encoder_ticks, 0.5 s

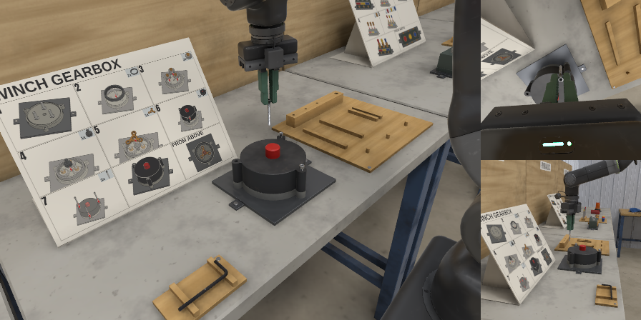R joints 3 29 81 0 70 -153, 541 -92 151, 0 -1 -100, -50 -87 1, 9. Torso joints 470. Camera 85 465 464, 59 -59 -55, -73 -68 -6
2082,2375,2970,2044,2849,307,9,470

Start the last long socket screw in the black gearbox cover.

1929,2339,3021,2046,2831,163,0,470
